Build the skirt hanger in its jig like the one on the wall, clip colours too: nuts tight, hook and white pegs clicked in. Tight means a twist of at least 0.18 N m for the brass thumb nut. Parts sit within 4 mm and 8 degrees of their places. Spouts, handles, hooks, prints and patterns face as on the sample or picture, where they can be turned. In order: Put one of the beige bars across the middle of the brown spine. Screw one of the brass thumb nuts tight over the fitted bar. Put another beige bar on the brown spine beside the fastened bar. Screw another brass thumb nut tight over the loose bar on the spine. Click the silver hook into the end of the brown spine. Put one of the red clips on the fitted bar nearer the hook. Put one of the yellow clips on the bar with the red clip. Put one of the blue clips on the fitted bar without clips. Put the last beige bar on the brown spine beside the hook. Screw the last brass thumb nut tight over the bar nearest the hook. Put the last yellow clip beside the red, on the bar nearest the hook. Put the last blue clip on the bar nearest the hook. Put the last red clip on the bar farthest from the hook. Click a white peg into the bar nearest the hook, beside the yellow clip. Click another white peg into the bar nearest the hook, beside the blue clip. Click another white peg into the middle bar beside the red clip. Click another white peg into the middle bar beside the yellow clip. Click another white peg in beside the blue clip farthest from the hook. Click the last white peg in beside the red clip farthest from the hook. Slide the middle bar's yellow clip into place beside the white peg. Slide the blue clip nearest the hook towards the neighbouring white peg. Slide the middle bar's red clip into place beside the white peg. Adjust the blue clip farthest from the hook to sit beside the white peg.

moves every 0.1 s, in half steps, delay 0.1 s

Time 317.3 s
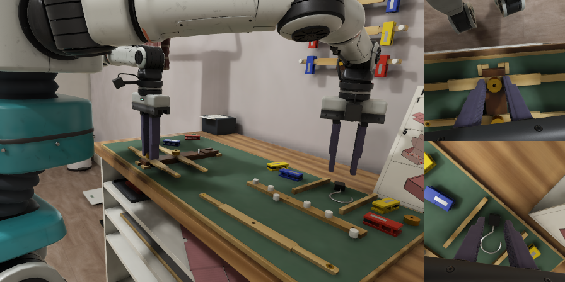C514 R582559422502600505594500465036e533480361 L461565454500600500427500569032e406493506

L500500500500390500500
L500500500500394500500e501502499
L500500500500398500500
L500500500500424500500
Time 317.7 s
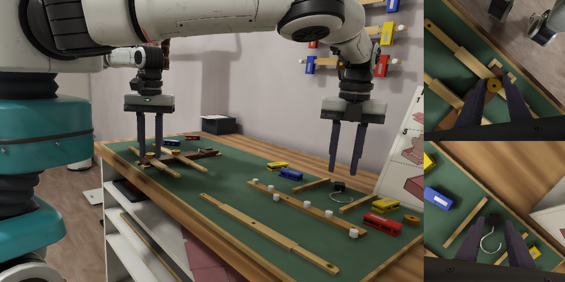C514 R582559422502600505594500465036e533480361 L460565454500600500400500493032e406495505

L500500500500466500500
L501500501500492500500
hold
hold
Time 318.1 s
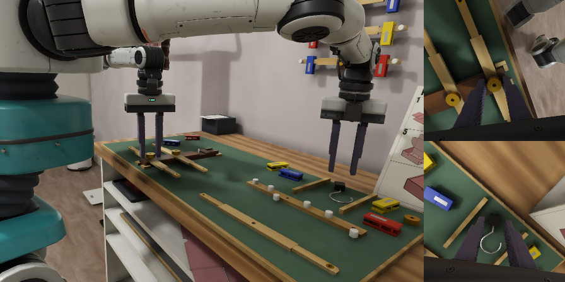C514 R582559422502600505594500465036e533480361 L461565454500600500409500460032e406496505

L500500500500500500467
hold
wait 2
L500500500
hold
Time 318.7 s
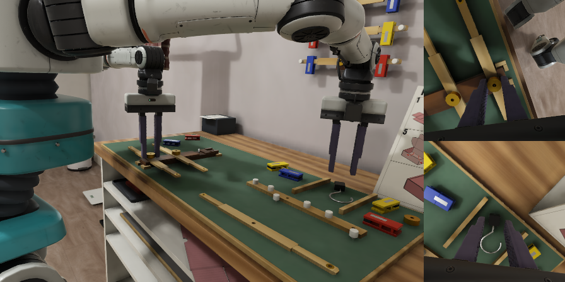C514 R582559422502600505594500465036e533480361 L461565454500600500409500460025e406496505

L500500500500522500500
L500500500500562500500
L500500500500592500500
L500500500500604500500e500490500
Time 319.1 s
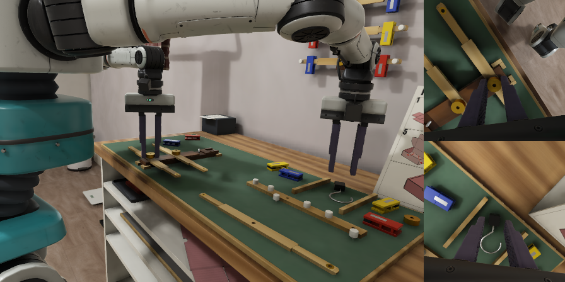C514 R582559422502600505594500465036e533480361 L461565454500600500402500481025e406496505

L500500500500608500500
L500500500500608500500
L500500500500608500500
L500500500500610500500e503486500
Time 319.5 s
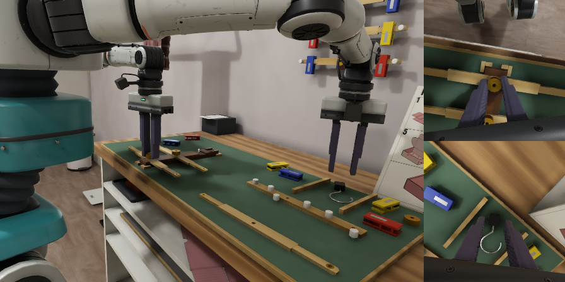C514 R582559422502600505594500465036e533479361 L461565454500600500425500566025e406494505

L500500500500610500500
L500500500500610500500
L500500500500610500500
L500500500500610500500
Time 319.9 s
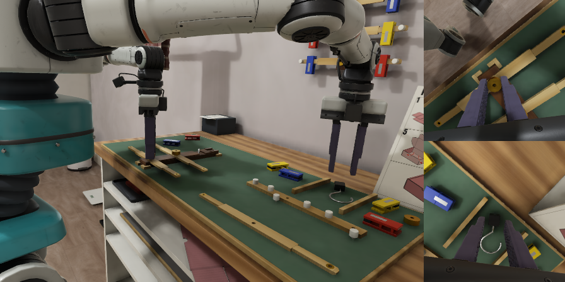C514 R582559422502600505594500465036e533480361 L461565454500600500499500600025e406492506

L500500500500610500500
L500500500500610500500e500490500
L500500500500608500500
L500500500500608500500
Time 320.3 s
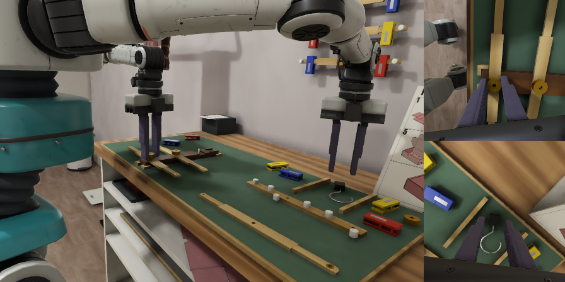C514 R582559422502600505594500465036e533480361 L461565454500600500573500568025e406491506

L500500500500610500500
L500500500500610500500
L500500500500610500500
L500500500500610500500e503490500
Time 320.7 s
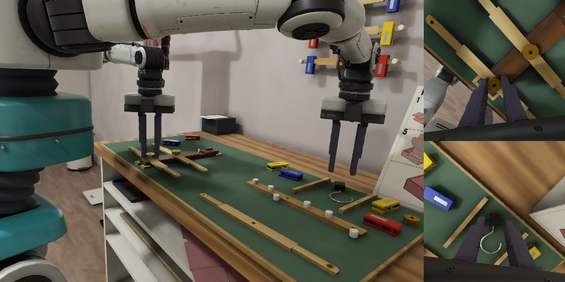C514 R582559422502600505594500465036e533479362 L461565454500600500600500491025e407490505

L500500500500610500500
L500500500500610500500
L500500500500610500500e501490499
L500500500500608500500
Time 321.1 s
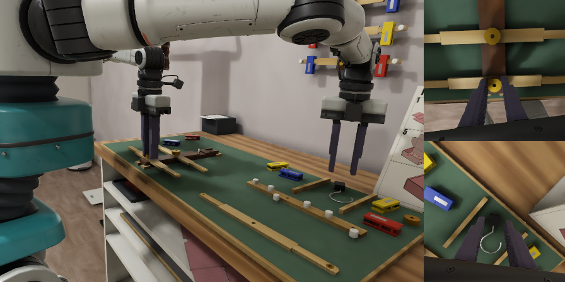C514 R582559422502600505594500465036e533481361 L461565454500600500560500420025e407489505

L500500500500608500500
L500500500500610500500
L500500500500608500500
L500500500500602500500e501492501
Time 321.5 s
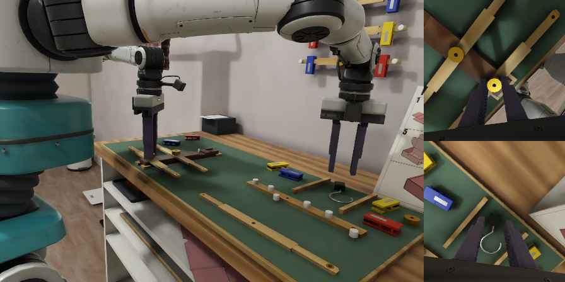C514 R582559422502600505594500465036e533480361 L461565454500600500481500402025e407488505

L500500500500576500500
L501500499500536500500
hold
hold
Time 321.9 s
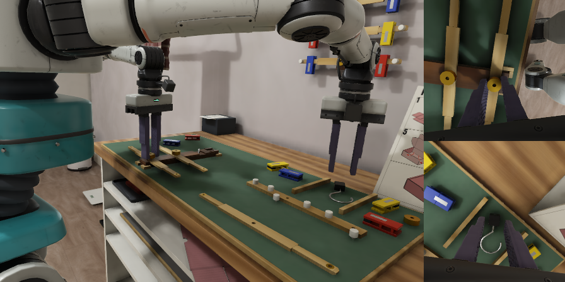C514 R582559422502600505594500465036e533480361 L461565454500600500440500420025e407487505

hold
L500500500499500499510
L500500500499500499508
hold
hold
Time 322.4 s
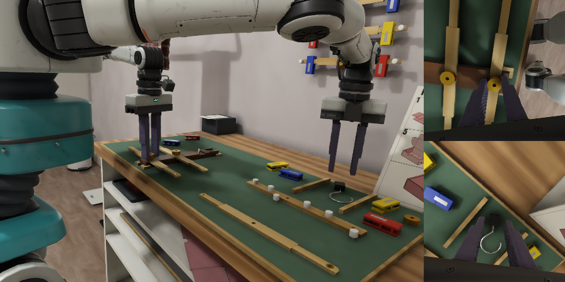C514 R582559422502600505594500465036e533480361 L461565454501600500440500420025e407488506

hold
hold
L500500500500478500500
L500500500501438501500
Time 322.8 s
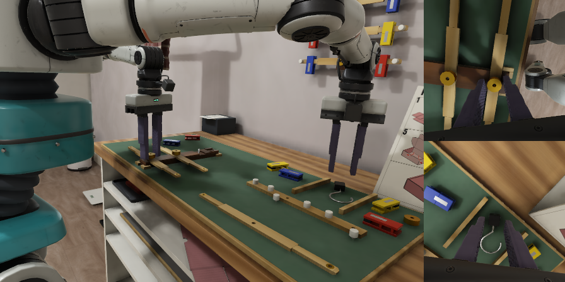C514 R582559422502600505594500465036e533480361 L461565454501600500442500418033e407488506

L500500500500408500500
L500500500500396500500
L499500501500392500500e500500500
L500500500500392500500
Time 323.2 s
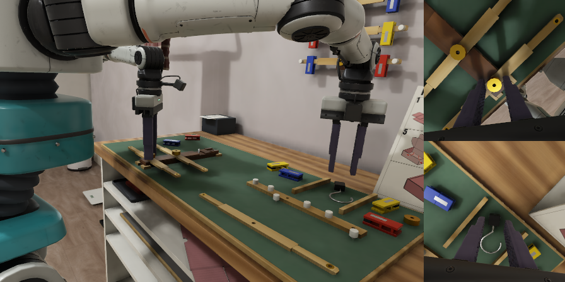C514 R582559422502600505594500465036e533480361 L461565454500600500508500400033e407489506

L500500500500390500500
L500500500500390500500
L500500500500390500500e500500500
L500500500500390500500
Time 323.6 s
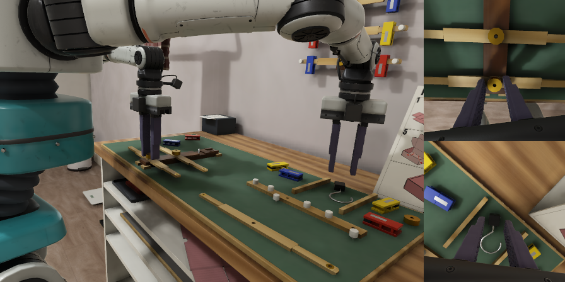C514 R582559422502600505594500465036e533480361 L461565454500600500579500439033e407490506

L500500500500392500500
L500500500500392500500e500504500
L500500500500390500500
L500500500500390500500
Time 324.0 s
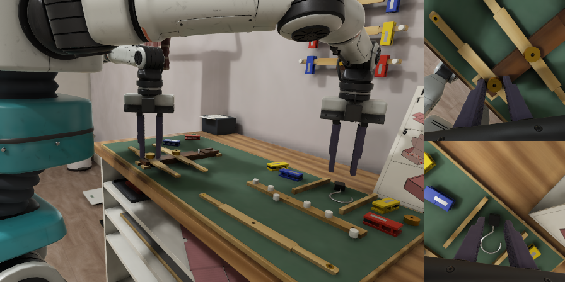C514 R582559422502600505594500465036e533480361 L461565454500600500598500518033e407490506

L500500500500390500500e501504499
L500500500500390500500
L500500500500392500500
L500500500500392500500e500502500
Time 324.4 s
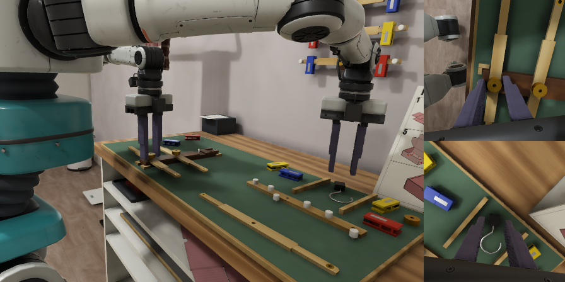C514 R582559422502600505594500465036e533480361 L461565454500600500552500585033e407491505

L500500500499390501500
L500500500499390501500
L500500500500390500500
L500500500500390500500e501500499
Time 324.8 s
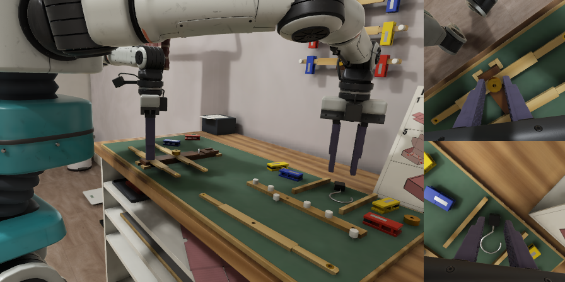C514 R582559422502600505594500465036e533480361 L461565454500600500472500596033e406493505

L500500500500390500500
L500500500500392500500
L500500500500392500500
L500500500500390500500
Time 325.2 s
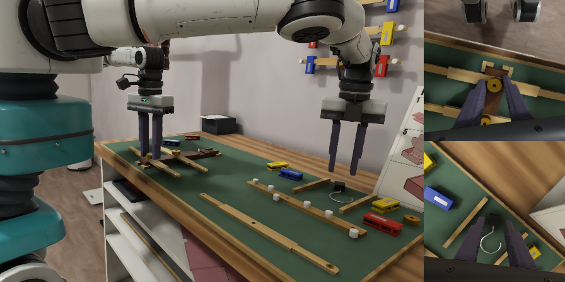C514 R582559422502600505594500465036e533480361 L461565454500600500410500543033e406494505

L500500500500392500500e500504500
L500500500500398500500
L500500500500426500500
L500500500500466500500
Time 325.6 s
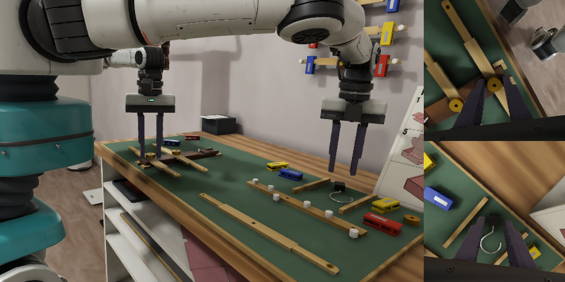C514 R582559422502600505594500465036e533481361 L461565454500600500405500468033e406495505

L500500500
hold
hold
L500500500500500500467
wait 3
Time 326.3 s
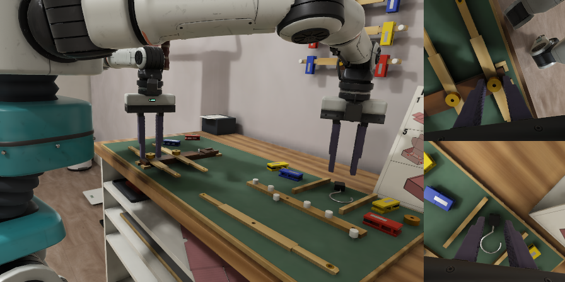C514 R582559422502600505594500465036e533481361 L461565454500600500408500460033e406496505

hold
hold
L500500500500522500500
L500500500500562500500
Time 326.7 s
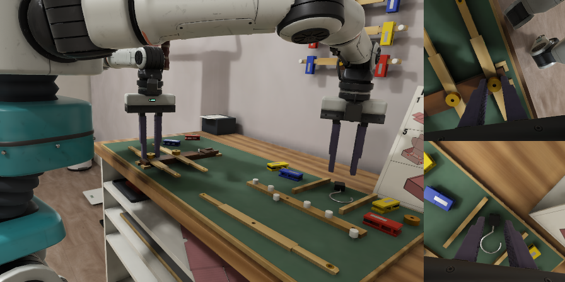C514 R582559422502600505594500465036e533481361 L461565454500600500408500462025e406496505

L500500500500590500500
L500500500500604500500e499490501
L500500500500608500500
L500502500500608500500
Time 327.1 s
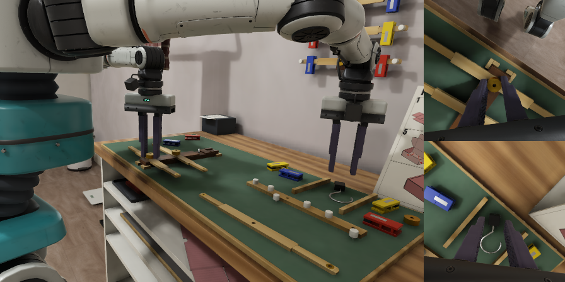C514 R582559422502600505594500465036e533480361 L461565454500600500405500530025e406495505

L500500500500610500500e503488500
L500500500500610500500
L500500500500610500500
L500500500500610500500
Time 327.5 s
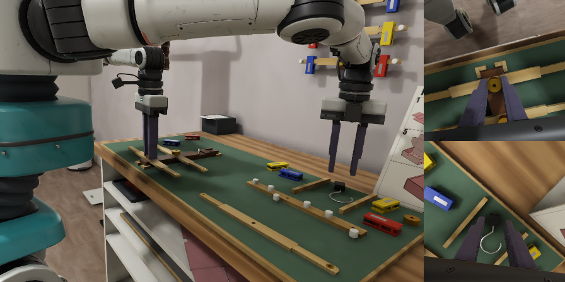C514 R582559422502600505594500465036e533481361 L461565454500600500458500591025e406493506

L500500500500610500500e500492500
L500500500500610500500
L500502500500610500500
L500500500500608500500
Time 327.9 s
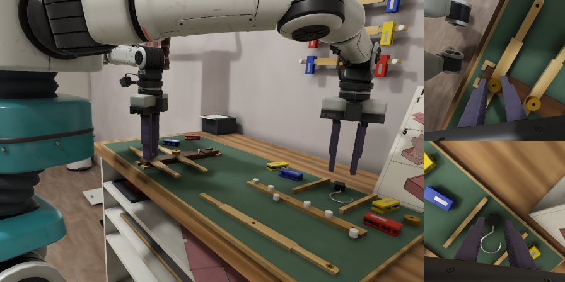C514 R582559422502600505594500465036e533480361 L461565454500600500540500592025e406492506

L500500500500608500500e500492500
Re500502500 L500500500500610500500
L500500500500610500500e501494499
Re499506496 L500500500500610500500
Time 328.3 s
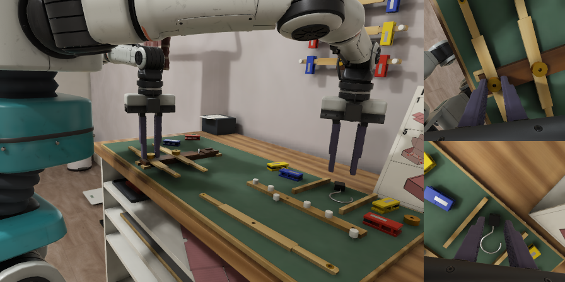C514 R582560422502600505594500465036e533480361 L461565454500600500595500532025e407491505

L500502500500610500500e503488500
Re500506500 L500500500500610500500
L500500500500610500500
L500500500500610500500
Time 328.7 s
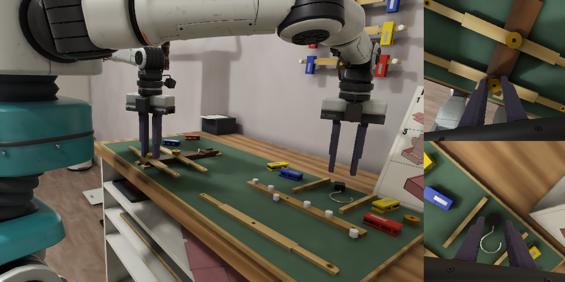C514 R582559422502600505594500465036e533481361 L461565454500600500587500451025e407488505

L500500500500610500500
L500500500500610500500
L500500500500608500500
L500500500500608500500
